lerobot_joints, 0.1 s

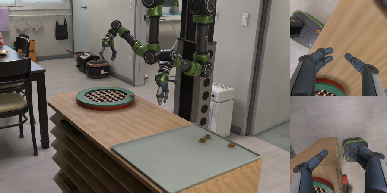R joints 66 -8 135 37 -103 132, 266 -482 981, 1 0 -100, -100 4 -1, 54, tips 0 -36 146, 12 35 146, -12 35 147. L joints 12 -13 130 -12 -78 -162, 411 310 928, 0 -1 -100, 85 52 0, 29, tips 0 24 145, 12 -23 146, -12 -22 146. Torso joints 665. Base. Camera 1510 1632 1527, -57 -76 -32, -81 59 3
{"right_j1.pos": 66.3, "right_j2.pos": -8.2, "right_j3.pos": 134.7, "right_j4.pos": 36.7, "right_j5.pos": -103.0, "right_j6.pos": 132.3, "right_grip.pos": 43, "right_thumb_x.pos": 0.0, "right_thumb_y.pos": -36.1, "right_thumb_z.pos": 145.6, "right_index_x.pos": 11.5, "right_index_y.pos": 34.9, "right_index_z.pos": 146.4, "right_middle_x.pos": -11.5, "right_middle_y.pos": 34.6, "right_middle_z.pos": 146.8, "left_j1.pos": 11.6, "left_j2.pos": -13.1, "left_j3.pos": 129.6, "left_j4.pos": -12.2, "left_j5.pos": -78.4, "left_j6.pos": -161.7, "left_grip.pos": 23, "left_thumb_x.pos": 0.0, "left_thumb_y.pos": 23.7, "left_thumb_z.pos": 145.2, "left_index_x.pos": 11.5, "left_index_y.pos": -22.6, "left_index_z.pos": 146.1, "left_middle_x.pos": -11.5, "left_middle_y.pos": -22.0, "left_middle_z.pos": 146.4, "t1.pos": 665.3, "forward.pos": 0.0, "left.pos": 0.0, "turn_left.pos": 0.0}

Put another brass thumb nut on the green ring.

{"right_j1.pos": 66.3, "right_j2.pos": -8.2, "right_j3.pos": 134.7, "right_j4.pos": 36.6, "right_j5.pos": -103.0, "right_j6.pos": 132.3, "right_grip.pos": 43, "right_thumb_x.pos": 0.0, "right_thumb_y.pos": -36.0, "right_thumb_z.pos": 145.6, "right_index_x.pos": 11.5, "right_index_y.pos": 34.4, "right_index_z.pos": 146.7, "right_middle_x.pos": -11.5, "right_middle_y.pos": 34.9, "right_middle_z.pos": 146.8, "left_j1.pos": 26.2, "left_j2.pos": -8.1, "left_j3.pos": 125.0, "left_j4.pos": -10.5, "left_j5.pos": -78.1, "left_j6.pos": -165.4, "left_grip.pos": 23, "left_thumb_x.pos": 0.0, "left_thumb_y.pos": 23.8, "left_thumb_z.pos": 145.2, "left_index_x.pos": 11.5, "left_index_y.pos": -22.7, "left_index_z.pos": 146.1, "left_middle_x.pos": -11.5, "left_middle_y.pos": -21.4, "left_middle_z.pos": 146.4, "t1.pos": 665.3, "forward.pos": 0.0, "left.pos": -0.1, "turn_left.pos": 0.0}
